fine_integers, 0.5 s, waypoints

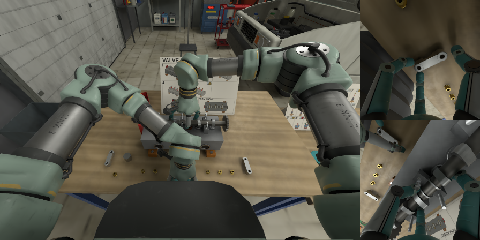R 469 -28 973, -14 0 -99, 99 10 -14, 55, tips 0 -2 144, 56 35 145, -32 21 147. L 291 -7 871, 0 3 -100, 100 -2 0, 65, tips 0 76 146, 19 -11 147, -20 -11 146. Base. Head 0 48. Camera 105 0 1417, 67 0 -74, 0 -100 0
46883,-2818,97306,-20321,-22529,1411,5489,0,-204,14405,5632,3489,14524,-3173,2099,14685,29096,-679,87083,-22266,-21898,-358,6493,0,7607,14636,1938,-1139,14698,-1987,-1127,14643,0,0,0,-15,8360

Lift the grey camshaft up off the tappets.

46997,-2833,97883,-20471,-22412,1445,3989,0,2209,12625,4317,1225,14699,-2023,220,14124,29145,-603,88858,-22262,-21896,-357,6511,0,7610,14631,1926,-1117,14760,-1993,-1108,14727,-25,4,2,-32,8339
